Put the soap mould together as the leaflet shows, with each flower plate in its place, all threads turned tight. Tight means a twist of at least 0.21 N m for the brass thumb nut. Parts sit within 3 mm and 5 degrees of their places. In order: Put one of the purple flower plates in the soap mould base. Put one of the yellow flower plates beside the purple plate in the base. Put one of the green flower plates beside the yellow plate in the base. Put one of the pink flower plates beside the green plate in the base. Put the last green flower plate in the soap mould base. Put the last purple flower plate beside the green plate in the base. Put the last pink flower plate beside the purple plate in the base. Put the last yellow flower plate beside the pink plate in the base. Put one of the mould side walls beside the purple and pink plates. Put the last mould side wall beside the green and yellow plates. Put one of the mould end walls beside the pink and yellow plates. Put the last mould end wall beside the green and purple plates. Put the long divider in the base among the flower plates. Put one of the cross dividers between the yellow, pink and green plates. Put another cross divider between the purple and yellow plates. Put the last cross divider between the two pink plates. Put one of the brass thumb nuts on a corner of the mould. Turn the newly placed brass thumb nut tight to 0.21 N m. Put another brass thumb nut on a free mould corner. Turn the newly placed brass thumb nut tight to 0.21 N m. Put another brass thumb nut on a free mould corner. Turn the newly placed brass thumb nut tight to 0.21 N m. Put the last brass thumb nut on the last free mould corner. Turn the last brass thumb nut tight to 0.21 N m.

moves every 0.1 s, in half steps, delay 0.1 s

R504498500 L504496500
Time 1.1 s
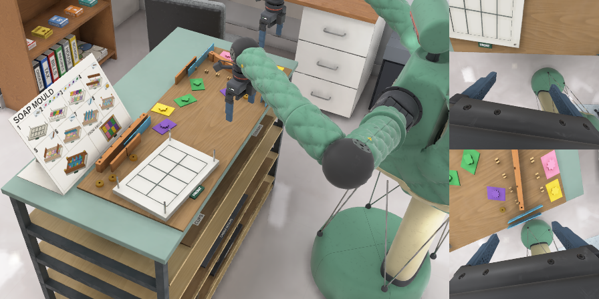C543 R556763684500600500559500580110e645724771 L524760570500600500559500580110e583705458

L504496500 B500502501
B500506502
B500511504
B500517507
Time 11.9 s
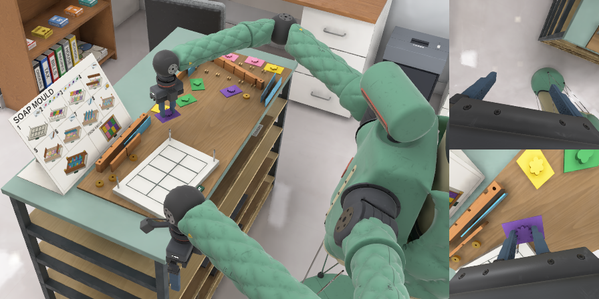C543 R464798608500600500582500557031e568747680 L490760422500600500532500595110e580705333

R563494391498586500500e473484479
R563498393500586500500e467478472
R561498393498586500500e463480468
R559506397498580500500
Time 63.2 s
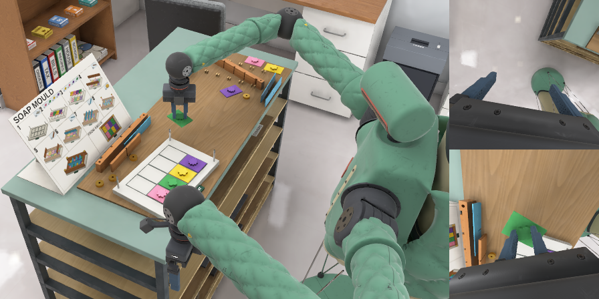C543 R473797600500600500600500504028e572742682 L489760422500600500532500595110e580705333

R484500379500472500500e415498436
R488518405500480500500
R493536442498488500500
R499556476498494502500
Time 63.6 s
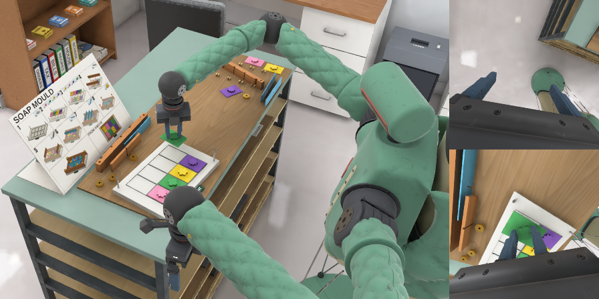C543 R470800577500600501598500521028e557741671 L489760422500600500532500595110e580705333

R502564494
R504554502
R502532500500500500500
R502512500
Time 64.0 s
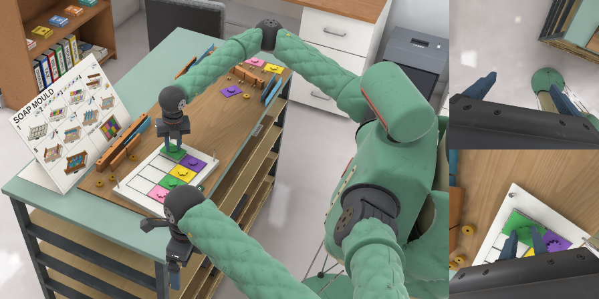C543 R470811576500600500597500523028e554748670 L489760422500600500532500595110e580705333

hold
hold
hold
hold
hold
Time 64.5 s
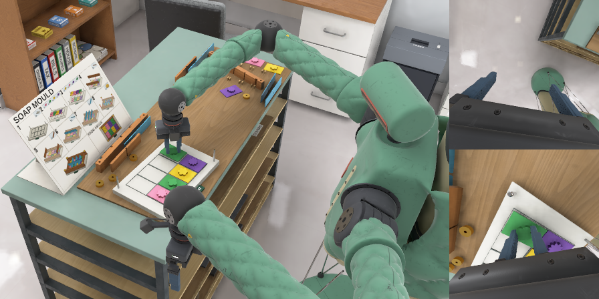C543 R470812575500600500597500523028e554749670 L489760422500600500532500595110e580705333

R502496502
R504496504
hold
hold
hold
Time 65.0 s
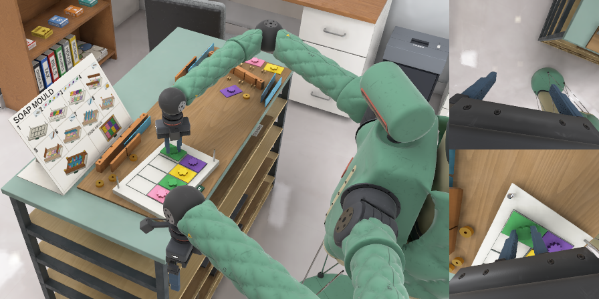C543 R470812576500600500597500523028e554749670 L489760422500600500532500595110e580705333

hold
R502498500
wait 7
R502498500500498500500
R500500498
R500502500
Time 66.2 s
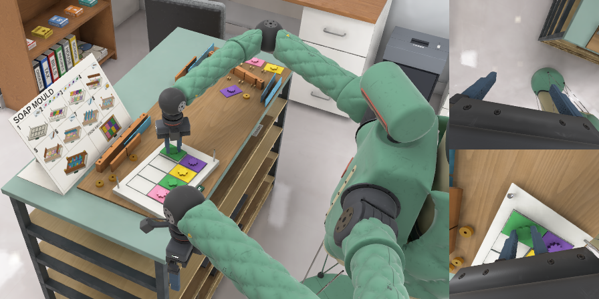C543 R470812576500600500597500524028e554749670 L489760422500600500532500595110e580705333

R502502500
R504502502
R504502500
R502504502
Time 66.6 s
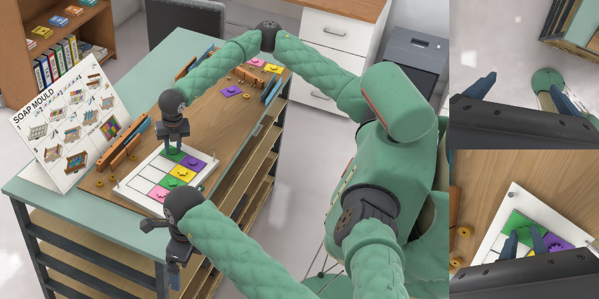C543 R470813575500600500597500524028e554749670 L489760422500600500532500595110e580705333

hold
hold
hold
R502502500500500502510
hold
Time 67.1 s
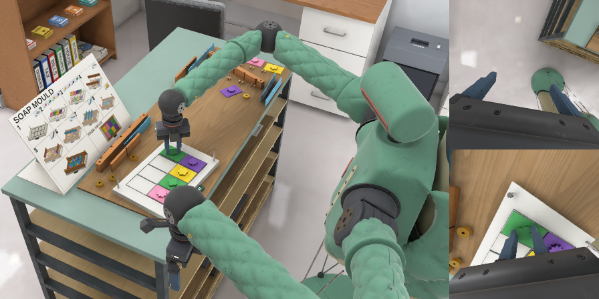C543 R470814575500600499597500524028e554750670 L489760422500600500532500595110e580705333

hold
R502498500502500500500
hold
hold
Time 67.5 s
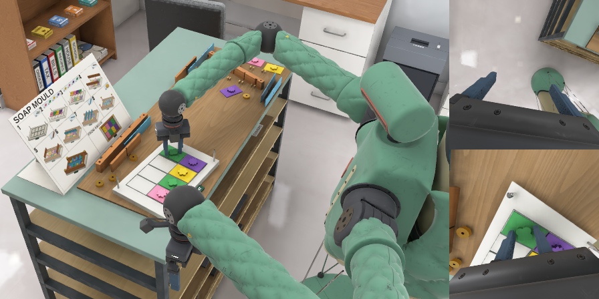C543 R470814575500600500597500524038e554750670 L489760422500600500532500595110e580705333

hold
R502488502
R502476502e496490496
R504462502e498480496
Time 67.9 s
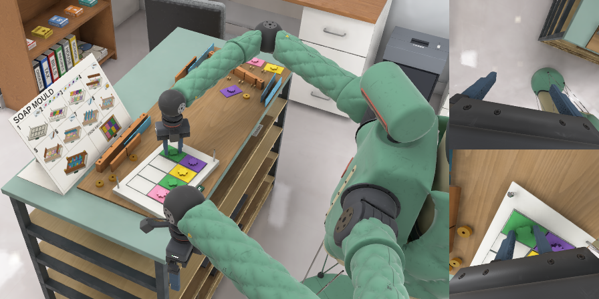C543 R470813575500600500597500524038e554750670 L489760422500600500532500595110e580705333

R506456506500500500509
R515468525500498500500
R526484547500496500500
R542494580500492500500
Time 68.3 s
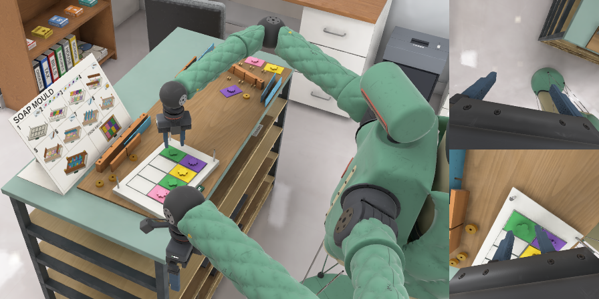C543 R471807578500600500597500525047e556746671 L489760422500600500532500595110e580705333

R553496605500490500500
R562498621500488500500e597510567
R564498623500488500500e603506563
R563496619500488500500e603508557
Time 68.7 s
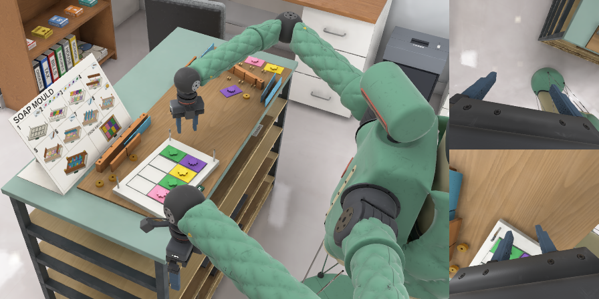C543 R482806600499600500595501532047e573747683 L490760422500600500532500595110e580705333

R562498621500488498500e606514553
R561498619500488498500e602516545
R562500625500488500500e608516541
R562498623500488500500e606516535
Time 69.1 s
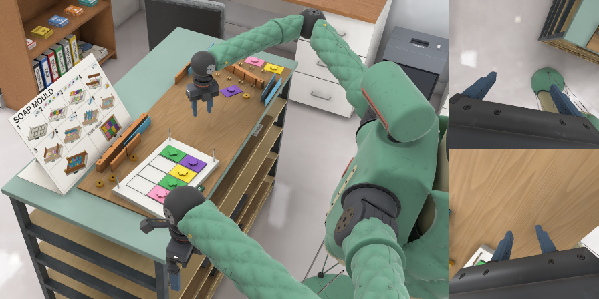C543 R495806625500600500591500540047e596749695 L489760422500600500532500595110e580706333

R562498621500488500500e605516529
R562498621502488500500e601514523
R562498621502488500500e595512516
R562498623502488498500e597514515
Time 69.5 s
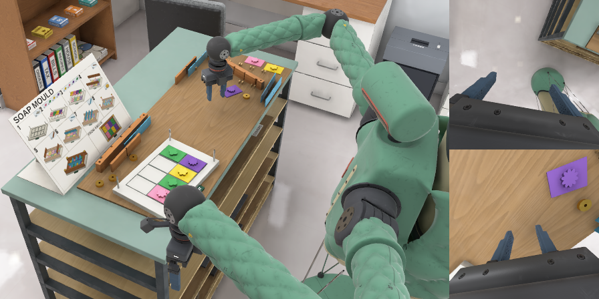C543 R507807650499600500587501548047e620752702 L490760422500600500532500595110e580706333

R561498617500488498500e584512508
R553498603500490500500
R542496582500492500500
R526498547
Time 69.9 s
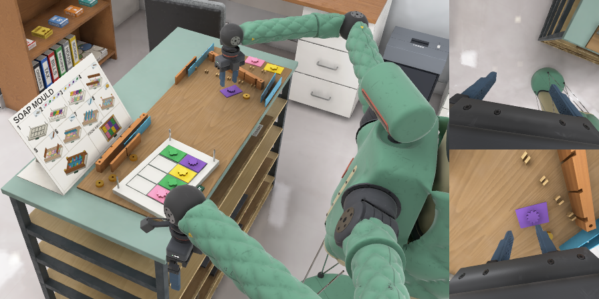C543 R519806673499600499583501555047e640755704 L490760422500600500532500595110e580706333

R513500521
R504506504
R502510500
R502508498
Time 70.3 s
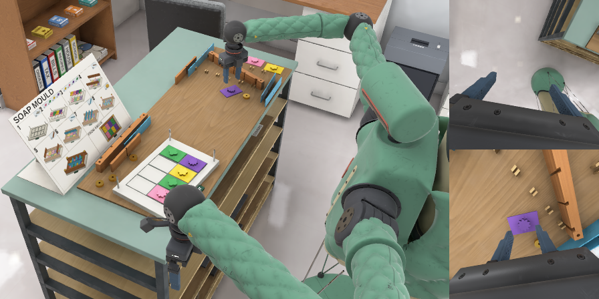C543 R521808678500600499583500556047e645756704 L489760422500600500532500595110e579706333

hold
hold
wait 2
R500498498
R500498496
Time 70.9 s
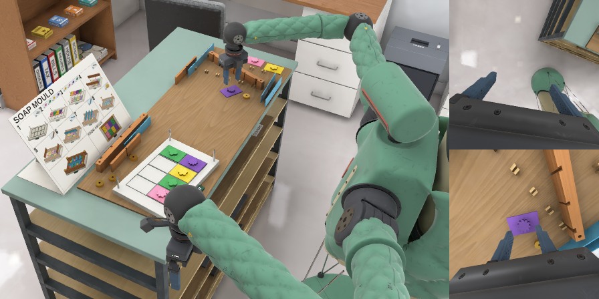C543 R521809677500600500583500556047e645756704 L490760422500600500532500595110e579706333

hold
R500496498
hold
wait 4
R504502498
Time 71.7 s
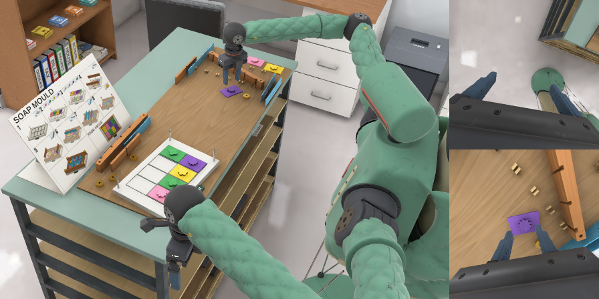C543 R521809677500600500583500556047e644756704 L490760422500600500532500595110e579706333

R504508498
R504520498
R502532498
R502540498
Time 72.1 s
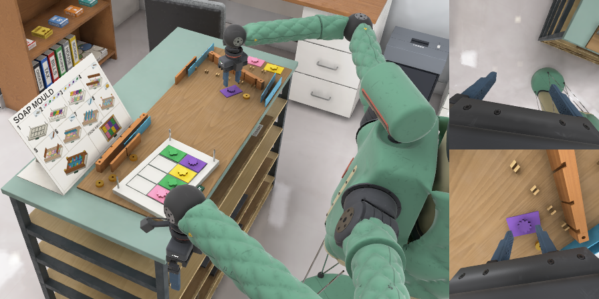C543 R521812677500600500583500556047e644757704 L490760422500600500532500595110e579706333

R502540498
R502528500
R502514500
hold
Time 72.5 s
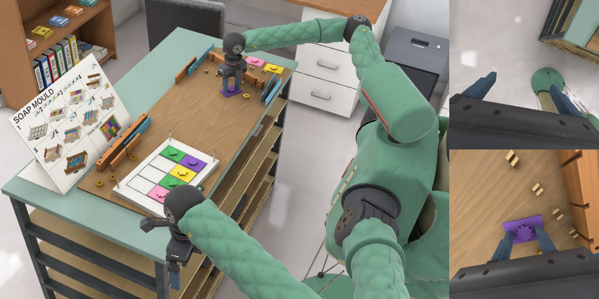C543 R521819677500600500583500556047e644759704 L489760422500600500532500595110e579706333

hold
R502496498500500500460
R502496498500500500460
R500498500500500500460
R500498500500500500462
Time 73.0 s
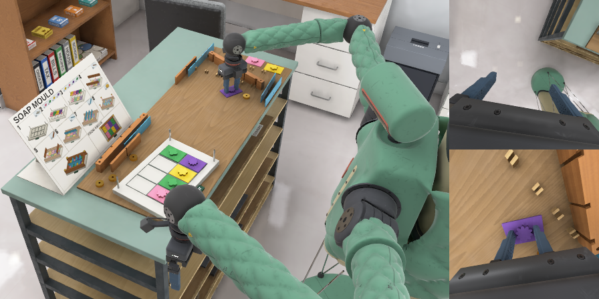C543 R521819677500600500583500556032e644759704 L490760422500600500532500595110e579706333

hold
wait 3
R502490500
R502478500
R502452498e494484500
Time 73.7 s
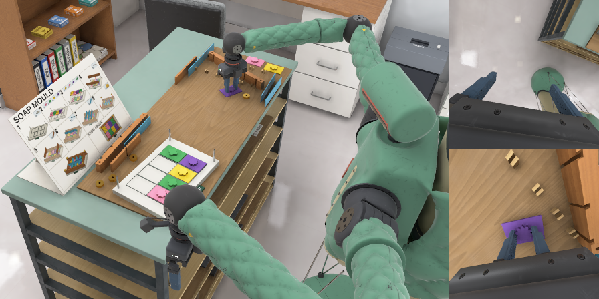C543 R521819677500600500583500556031e644759704 L490760422500600500532500595110e579706333

R500430494
R489416475500506500500
R478418451500514500500
R460438418500522500500
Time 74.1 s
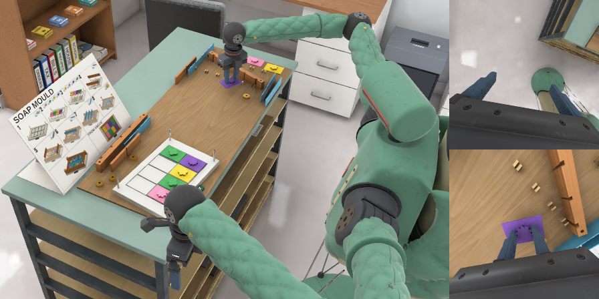C543 R520805674500600500584500554031e643756704 L490760422500600500532500595110e579706333

R447464395500530500500e410476494
R439484381500534500500e396474489
R439492381500534500500e389478483
R442498379500534500500e387484479
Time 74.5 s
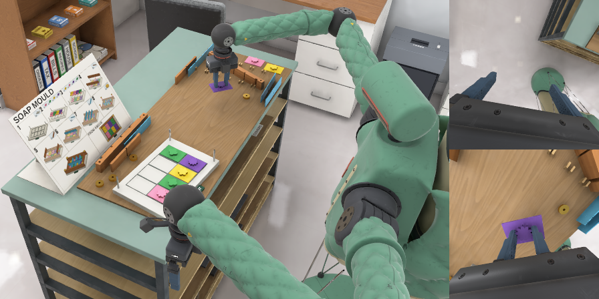C543 R508798653500600500594500534031e627750703 L489760422500600500532500595110e579705333

R440498377500536502500e383482473
R440498377500536502500e381482466
R439496381500534502500e382484460
R440496379498536500500e380486454
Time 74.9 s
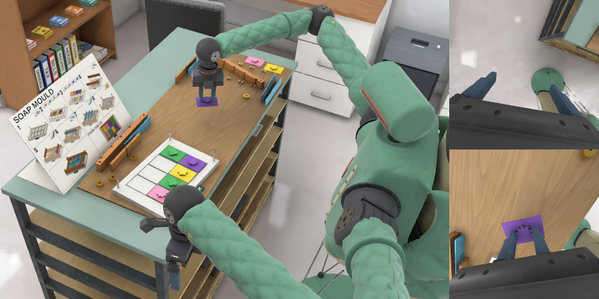C543 R496798627500600500600500510031e604746697 L489760422500600500532500595110e579706333

R440498379498536500500e378488446
R439498381500534502500e381490440
R441498381500534502500e385488435
R441496383500534502500e389492431
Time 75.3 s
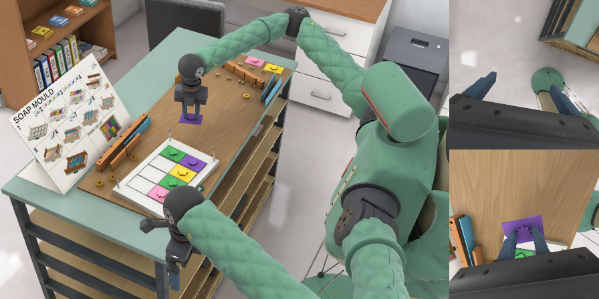C543 R482799602500600501599500485031e580743687 L489760422500600500532500595110e580706333

R441496381500536502500e389492423
R440498379500536502500e392488415
R443500385498534502500
R451512402498528502500
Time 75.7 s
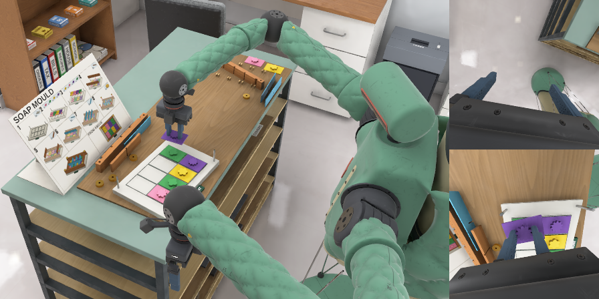C543 R469799577500600501592500460031e558740671 L489760422500600500532500595110e580706333

R460528420498524500500
R478550453500514500500
R491562480500506502500
R500548498500502502500
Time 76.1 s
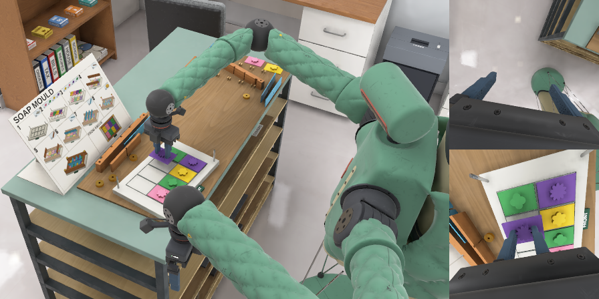C543 R462807563500600501585500448031e544742659 L489760422500600500532500595110e580705333

R502528500
R502508500
hold
hold
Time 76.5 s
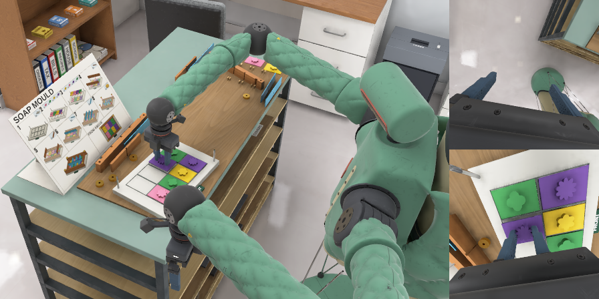C543 R462812562500600500585500447031e543746658 L490760422500600500532500595110e580705333

hold
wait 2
R504498504
hold
R504496504
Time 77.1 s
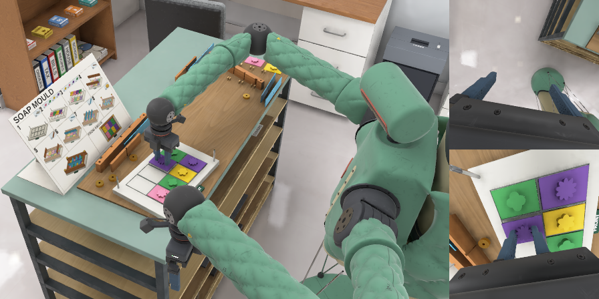C543 R462812562500600500585500447031e543746659 L489760422500600500532500595110e580706333

hold
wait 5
R502498500
R502502500
hold
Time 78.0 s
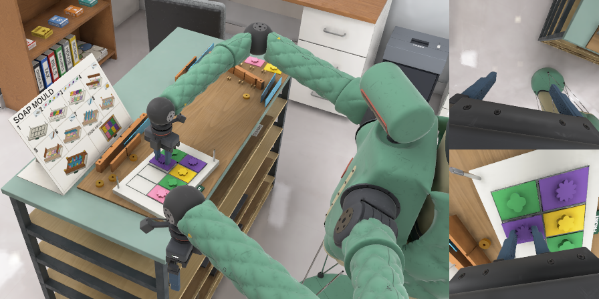C543 R462812563500600500585500447031e544746659 L489760422500600500532500595110e580706333

R504502500
R504502500
R502504502
R502504502
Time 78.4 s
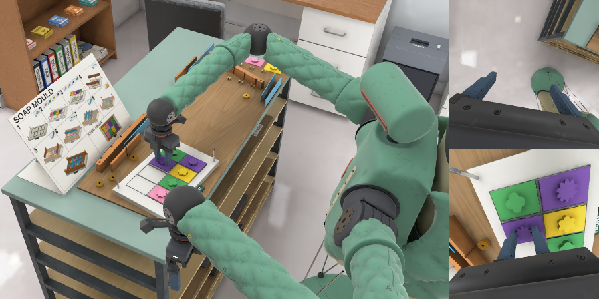C543 R462813563500600500585500447031e543747659 L489760422500600500532500595110e580706333

Re492500492
R502502500
hold
hold
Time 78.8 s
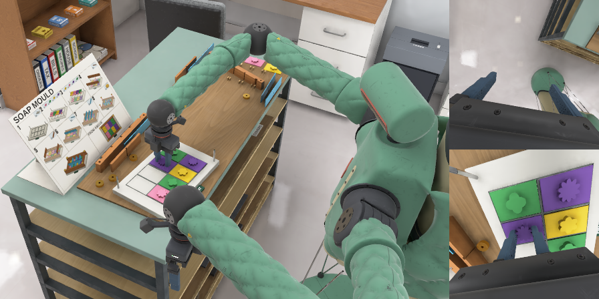C543 R462814563500600500585500447031e543746659 L489760422500600500532500595110e580705333

hold
R502498500500500500510
hold
hold
R504498502
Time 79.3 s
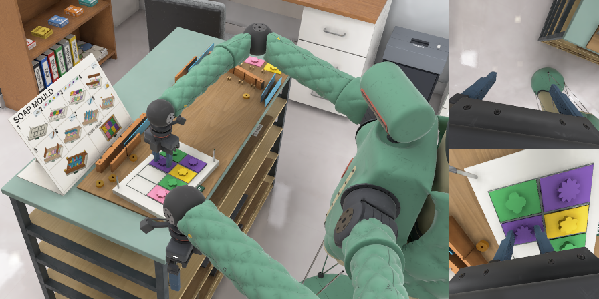C543 R462815563500600500585500447041e543746659 L489760422500600500532500595110e580705333

hold
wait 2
R502490500
R502476500
R502450502
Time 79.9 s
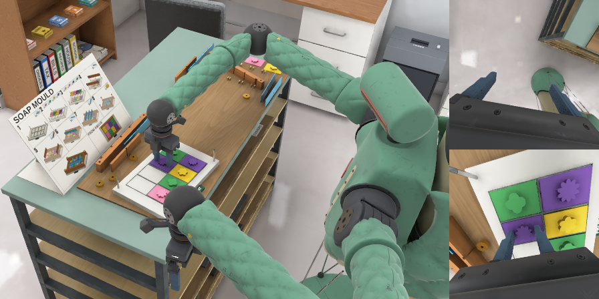C543 R462814563500600500585500447041e543746659 L489760422500600500532500595110e580705333

R506432508500500502504
R517434527500502502500
R530450553
R544472586500504500500
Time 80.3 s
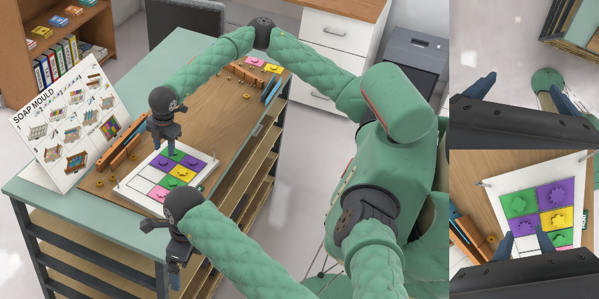C543 R464802566500600500585501447045e546741661 L489760422500600500532500595110e580705333

R555488611500504500500e577500570
R562498623500506498500e589504574
R564496625500506498500e595508572
R564498625500506500500e599514569
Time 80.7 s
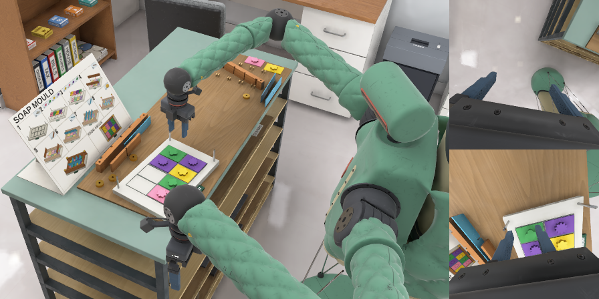C543 R475800589500600500583500444045e563740675 L490760422500600500532500595110e580705333

R562498623500504500500e601514563
R562498623500506500500e603514557
R564498627500506500500
R566498627500506500500
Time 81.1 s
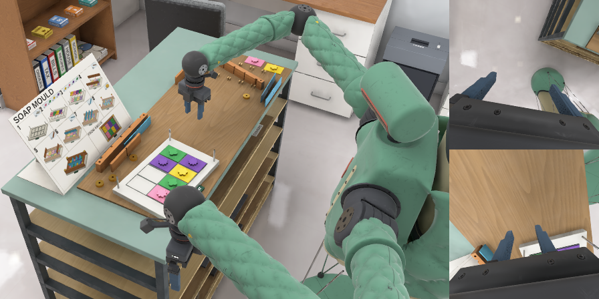C543 R488800614499600500580500441045e586742690 L489760422500600500532500595110e580706333

R566498627500506498500
R562498623502506498500e601516533
R562498625e601510527
R564498627500504500500
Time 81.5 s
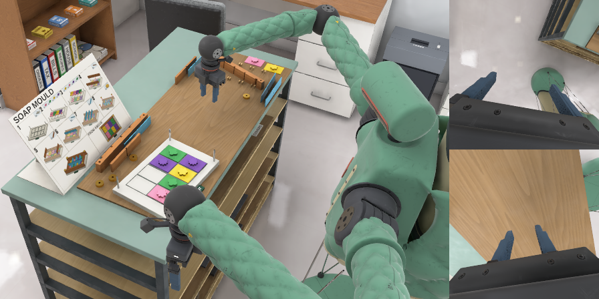C543 R501800640500600500578500437045e609746699 L490760422500600500532500595110e580706333

R564498625500506500500
R564498625500506500500
R564498625500506500500
R562498623500506500500e582512504
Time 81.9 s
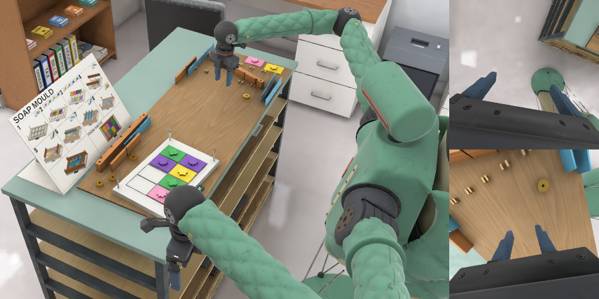C543 R514800667500600500576500435045e632751703 L490760422500600500532500595110e580706333

R562498623502506500500e576512502
R562496623502506500500e570514499
R566498625500506500500e568512497
R564498623500506500500
